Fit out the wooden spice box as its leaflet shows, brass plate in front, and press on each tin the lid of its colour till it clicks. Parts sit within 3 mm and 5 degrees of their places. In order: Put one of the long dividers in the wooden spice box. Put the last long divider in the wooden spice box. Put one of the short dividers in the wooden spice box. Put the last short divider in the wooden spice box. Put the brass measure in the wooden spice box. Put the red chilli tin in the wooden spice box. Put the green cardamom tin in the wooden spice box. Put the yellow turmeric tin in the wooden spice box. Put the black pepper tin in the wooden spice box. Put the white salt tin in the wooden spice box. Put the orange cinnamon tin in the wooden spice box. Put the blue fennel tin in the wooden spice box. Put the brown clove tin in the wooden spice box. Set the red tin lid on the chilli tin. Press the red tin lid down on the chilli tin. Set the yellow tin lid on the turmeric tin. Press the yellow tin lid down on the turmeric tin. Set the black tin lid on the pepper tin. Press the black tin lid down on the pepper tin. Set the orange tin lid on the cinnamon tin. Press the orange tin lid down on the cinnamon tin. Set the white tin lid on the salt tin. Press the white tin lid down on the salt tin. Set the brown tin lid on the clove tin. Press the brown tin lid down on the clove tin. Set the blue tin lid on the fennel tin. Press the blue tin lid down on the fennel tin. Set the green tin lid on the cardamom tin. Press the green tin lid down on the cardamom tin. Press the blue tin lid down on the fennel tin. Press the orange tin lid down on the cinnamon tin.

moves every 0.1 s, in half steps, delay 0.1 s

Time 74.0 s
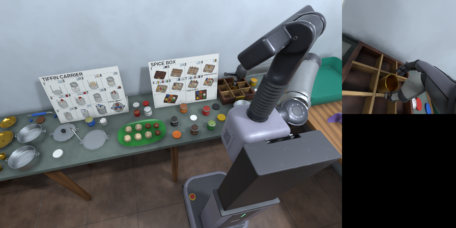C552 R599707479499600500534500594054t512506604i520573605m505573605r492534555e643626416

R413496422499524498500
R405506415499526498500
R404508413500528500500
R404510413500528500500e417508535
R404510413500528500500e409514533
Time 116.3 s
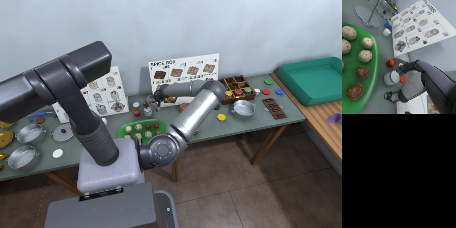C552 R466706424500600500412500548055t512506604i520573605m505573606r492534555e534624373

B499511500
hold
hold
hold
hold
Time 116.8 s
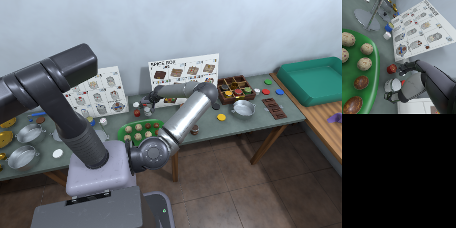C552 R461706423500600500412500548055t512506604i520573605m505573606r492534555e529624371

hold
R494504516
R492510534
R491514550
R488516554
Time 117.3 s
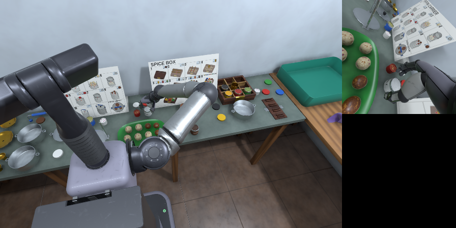C552 R460707425500600500412500548055t512506604i520573605m505573606r492534555e528625372

R489514548
R491512540
R495506525
hold
hold
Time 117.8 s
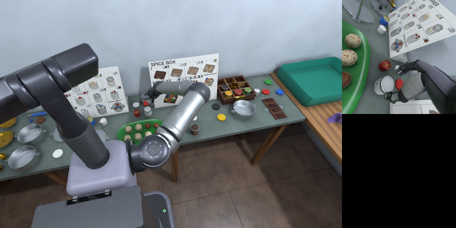C552 R459710434500600500412500548055t512506604i520573605m505573606r492534555e523630377

R497498499
hold
hold
R497530499
R497558499t500505500i500496500m500496500
R497560499t500506500i500495500m500495500
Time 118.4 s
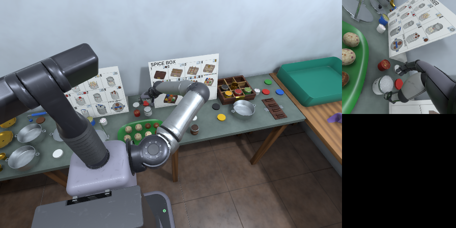C552 R459711435500600500412500548055t512506604i520573605m505573606r492534555e523630378

R497540499i500495500m500495500
Rt500505500i500495500m500495500
R499504498t500499500i500495500m500495500
Ri500495500m500494500
Rt500501500i500499500m500499500
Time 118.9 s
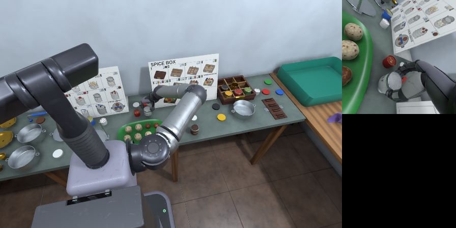C552 R458719435500600500412500548042t512511604i520566605m505566606r492534555e521635379

Rt501508499i500499499m500499499r500500499
Rt501515498i499497499m500497498r500500497
Rt501517498i499494499m500494498
Rt501514498r500500498
Rt501514498i499491499m500492498r500500498
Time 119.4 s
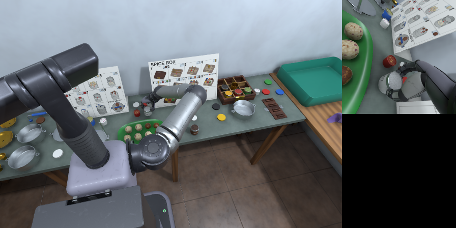C552 R459719435500600500412500548040t513513604i520566605m505565605r492534553e521635379

Rr500500498
R499490498r500500498
R499476498
R504454499500502500500i500492499m500493499r500500498
R516434501500504500500
R534420504500508500500
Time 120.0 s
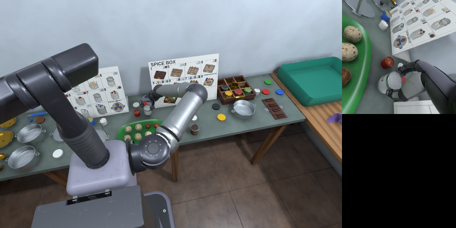C552 R459716435500600500412500548039t513513604i520565605m505564605r492534550e521633379

R555414506500512500500r500501498e547472458
R571412508500516500500
R576416509500516500500
R573420508499516498500
R565430506499514498500r500501500
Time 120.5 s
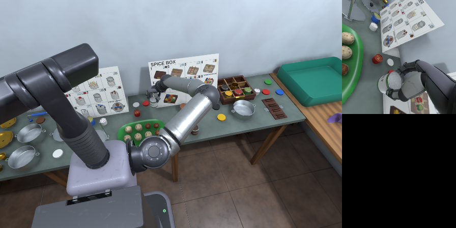C552 R471698437500600500417499556039t513513604i520565605m505564605r492535547e530627371

R554438504499512498500
R544450504500510500500
R531464503
hold
hold
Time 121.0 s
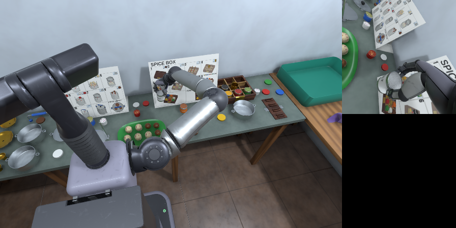C552 R482687438500600500422500562039t513513604i520565605m505564605r492536547e536625364

R500496500
hold
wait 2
B500496500
B501489500
B502481500
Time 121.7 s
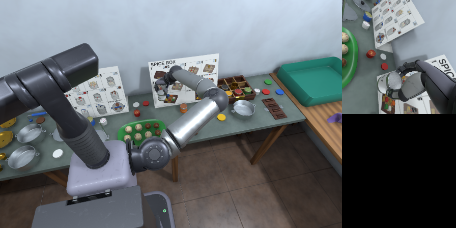C552 R482686439500600500422500562039t513513604i520565605m505564605r492536547e537625363

B503473500
B503465500
B503457500
B504451500
B505445500
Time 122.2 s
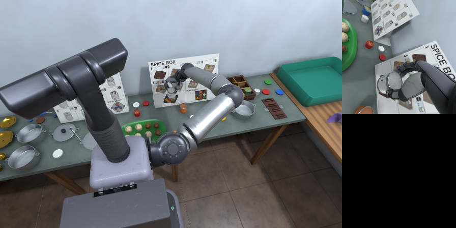C552 R499687443500600500422500562039t513513604i520565605m505564605r492536547e551625367

B506440500
B506435500
R499498498 B506431500
B506428500
B506426500
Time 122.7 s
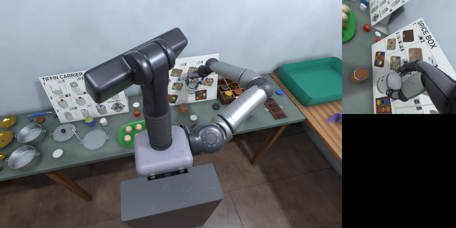C552 R530687453500600500422500562039t513513604i520565605m505564605r492536547e581625376

B507425500
B507424500
B507425500
B506426500
B506429500
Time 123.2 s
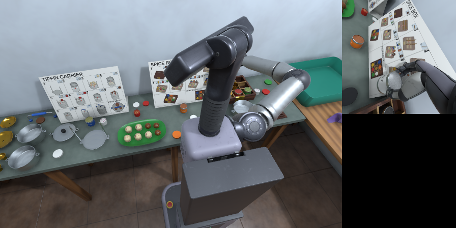C552 R568687464500600500422500562039t513513604i520565605m505564605r492536547e618625387

B506432500
B506436500
B505440500
B504446500
B504452500
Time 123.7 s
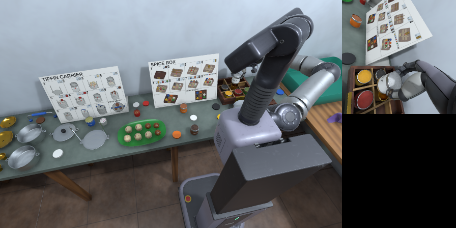C552 R597687472500600500422500562039t513513604i520565605m505564605r492536547e651624397

B504459500
B503466500
B502474500
B502482500
B501491500
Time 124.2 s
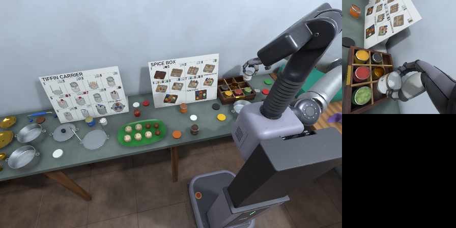C552 R617687478500600500422500562039t513513604i520565605m505564605r492536547e670624403

hold
hold
hold
hold
hold
